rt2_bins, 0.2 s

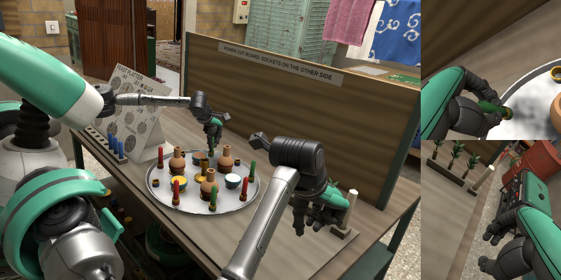R 448 -460 207, -1 0 -100, 99 -12 -1, 23, tips 15 28 124, 24 66 125, 6 66 125, -10 40 66, -22 39 59. L 706 102 68, -1 5 -100, -96 -29 0, 7, tips 16 -35 124, 24 -55 125, 7 -58 125, -10 -43 56, -22 -42 51. Base. Camera -29 -672 620, 61 65 -45, 75 -65 7

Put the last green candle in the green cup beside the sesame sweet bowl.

0 128 128 128 128 128 128 194 128 128 128 128 128 128 128 128 128 128 128 128 128 128 128 128 128 128 130 127 130 243 127 138 131 129 122 130 129 121 131 128 128 128 128 128 128 128 128 128
